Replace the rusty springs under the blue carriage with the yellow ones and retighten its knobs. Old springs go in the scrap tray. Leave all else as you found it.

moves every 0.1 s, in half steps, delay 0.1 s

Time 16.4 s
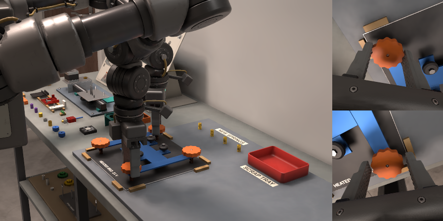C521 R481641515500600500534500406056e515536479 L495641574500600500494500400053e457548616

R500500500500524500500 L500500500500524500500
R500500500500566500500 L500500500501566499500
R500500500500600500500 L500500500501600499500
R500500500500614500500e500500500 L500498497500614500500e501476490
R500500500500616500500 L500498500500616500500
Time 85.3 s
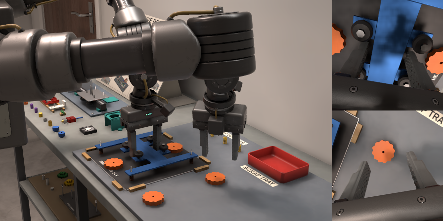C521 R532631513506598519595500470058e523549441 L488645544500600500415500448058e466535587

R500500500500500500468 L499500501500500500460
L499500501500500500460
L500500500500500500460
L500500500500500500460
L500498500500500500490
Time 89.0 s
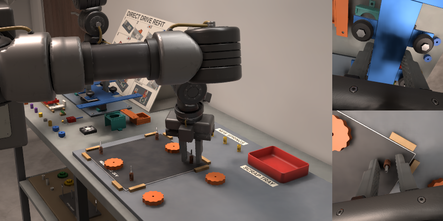C521 R517646538506598519595500470026e522559468 L450626605500600500415500448044e416528647

hold
hold
hold
hold
hold
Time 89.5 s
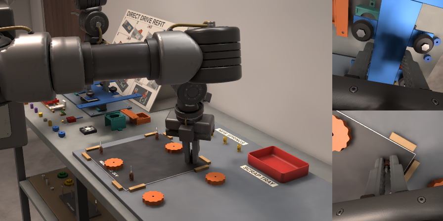C521 R517646538506598519595500470009e522559468 L450626605500600500415500448044e416528647

R499496499500500500496
R499490499
R500482500
R500474500
R500464500
R500452500
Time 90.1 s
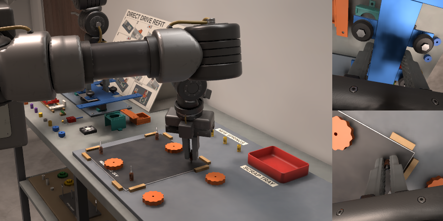C521 R517643538506598519595500470009e522557467 L450626605500600500415500448044e416528647

R514452500500506500500e499464496
R541460499500516500500e499470496
R571476498500522500500e499478496
R591490498500526500500
R602498498500526500500
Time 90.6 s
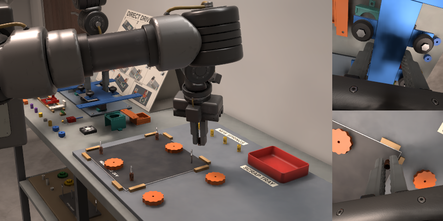C521 R524633537507598518592500462009e522550466 L450626605500600500415500448044e417528647

R605500498501526499500
R605500498500526497500
R607500498500526497500
R607500501499526499500
R603504499500526500500
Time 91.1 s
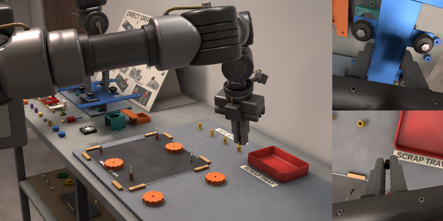C521 R550633537511598516581500442009e521551471 L450626605500600500415500448044e416528647

R589516499501528499500
R565532498500528497500
R538542499500522497500 L499498499
R517542500
R504538499
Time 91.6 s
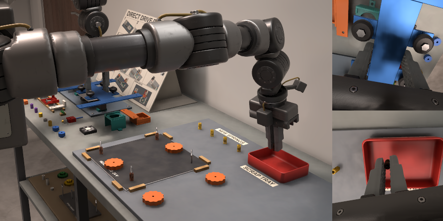C521 R570638537514598514567500426009e517558485 L450626605500600500415500448044e416528647

R500530500
R499520501
R499514501
R500508500
hold
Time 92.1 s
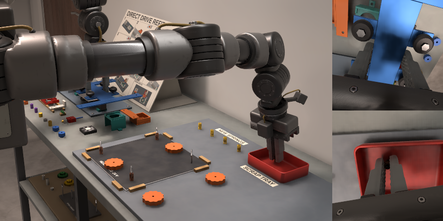C521 R570645537515598513566500425009e516563486 L450626605500600500415500448044e416528647

hold
R499500499
hold
hold
R500500500499500501511
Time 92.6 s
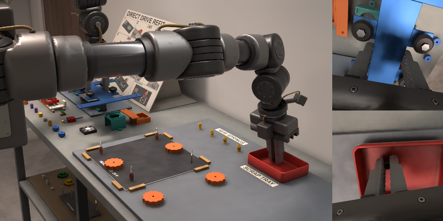C521 R570646537515598513566500425009e516563486 L450626605500600500415500448044e416528647

hold
R500498500500500500500
R499498499
hold
R499496499
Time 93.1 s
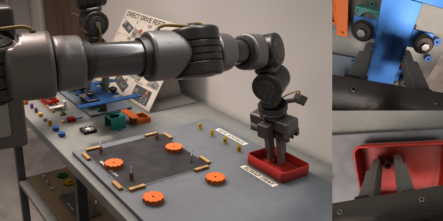C521 R570646537515598513566500425020e516563487 L450626605500600500415500448044e416528647

R500492500
R500484500
R500480500
R500472500
R497466503500498500500
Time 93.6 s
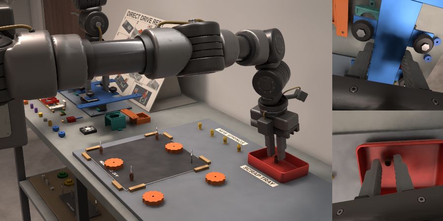C521 R570643537515598513566500425020e516562487 L450626605500600500415500448044e416528647

R482468515499486501500
R462478532496470504500e490474521
R445492549494462506500
R439500558493460504500
R435506559493460504500
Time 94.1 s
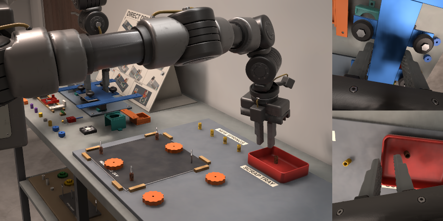C521 R562638544510599513579500439020e514556490 L450626605500600500415500448044e416528647

R439506555494460503500
R449506545494462503500
R462504535494464503500
R477502520496476501500
R490500507499490501500
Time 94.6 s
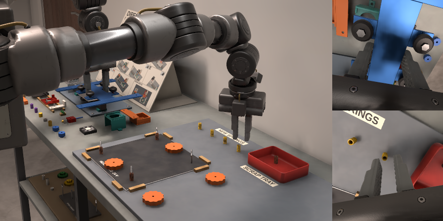C521 R550639556504599510595500468020e507557502 L450626605500600500415500448044e416528647

R499500499
hold
hold
R500500500
R500502500500500500506
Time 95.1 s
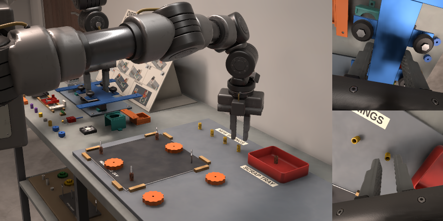C521 R549639556503599510595500470020e506557504 L450626605500600500415500448044e416528647

R499514499
R499526496
R499534496
R499532499
R500524500
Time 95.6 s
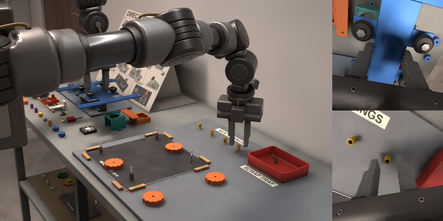C521 R549644555503600510595500470026e506560504 L450626605500600500415500448044e416528647

R500516500
R500508500
hold
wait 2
R500500500500500500481
hold
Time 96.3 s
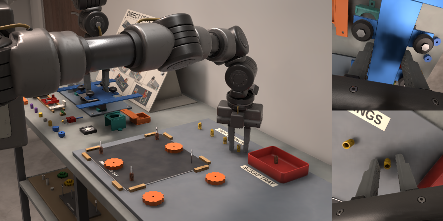C521 R549647556503600510595500470026e506563505 L450626605500600500415500448044e416528647

hold
hold
hold
R499498499500500500496
R499496499
R501492499
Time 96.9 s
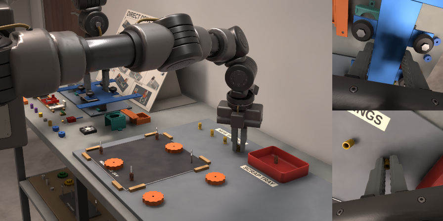C521 R549647556503600510595500470009e505563505 L450626605500600500415500448044e416528647

R501484499
R499478499
R494464497
R487446493
R470440481e534438441
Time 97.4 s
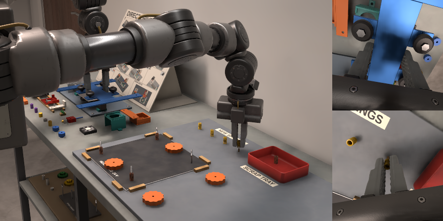C521 R549643555503600509595500470009e506559503 L450626605500600500415500448044e416528647

R444454466
R422472456
R413486449
R410496449e527472425
R411500450e519472439
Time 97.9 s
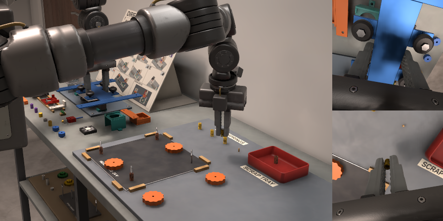C521 R535633548504599510595499470009e516549484 L450626605500600500415500448044e416528647

R418500454
R435502463
R458504474
hold
R494502497
